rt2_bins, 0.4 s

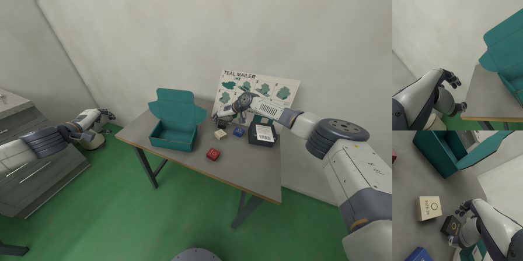R 736 -163 842, 29 -9 -95, 28 96 0, 59, tips 15 11 124, 23 84 125, 6 85 125, -10 40 65, -21 39 59. L 569 370 973, 55 -12 -82, -83 1 -56, 43, tips 15 -18 125, 24 -76 126, 6 -76 126, -10 -40 67, -22 -39 59. Base. Head 0 43. Camera 133 -1 1342, 73 0 -68, -1 -100 0

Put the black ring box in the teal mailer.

0 128 128 117 128 128 128 95 129 128 128 128 127 128 128 126 128 128 128 129 128 128 128 128 128 128 128 128 128 140 128 128 128 128 128 128 128 128 128 128 128 128 128 128 128 128 128 128 128 128
